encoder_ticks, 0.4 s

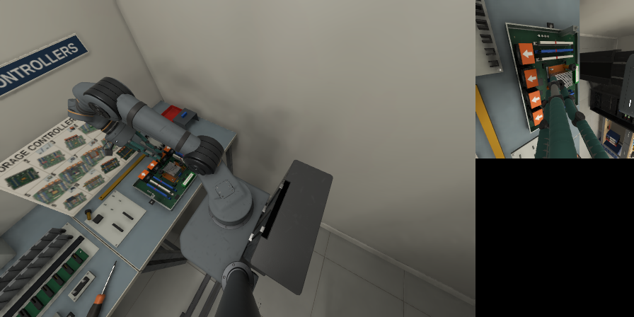R joints 27 -37 52 73 -38 105 27, 505 -49 106, -50 -16 -85, -62 -61 48, 24. Torso joints 790. Base. Camera -27 110 751, 25 -44 -86, -87 -49 0
2360,1632,2637,2878,1617,3241,2352,24,790,0,0,2048

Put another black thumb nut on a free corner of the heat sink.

2237,1742,2802,2795,1407,3435,2420,19,791,0,0,2048
